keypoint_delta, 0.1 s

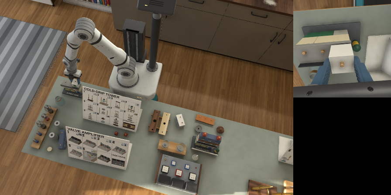R -485 1545 795, -5 98 -20, 97 0 -24, 44. Base. Camera 2474, 2 92 40, 100 -3 0

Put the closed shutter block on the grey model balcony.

R500506500510500498490500502 B500500500
